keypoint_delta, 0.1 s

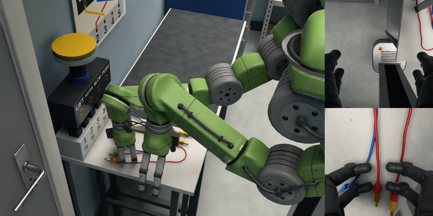R -87 933 789, 9 100 1, 17 0 -99, 21, tips 18 -18 130, 18 19 131, -18 18 130, -18 -19 130. L 9 745 595, 0 100 0, 30 0 95, 126, tips 18 74 147, 18 -74 147, -18 -74 147, -18 74 147. Base. Camera 932, 2 67 74, 100 -3 0

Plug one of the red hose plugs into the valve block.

R498500499499500506501500497t500500500i500500500m500500500r500500500 L499500500501500500501500500 B500500500
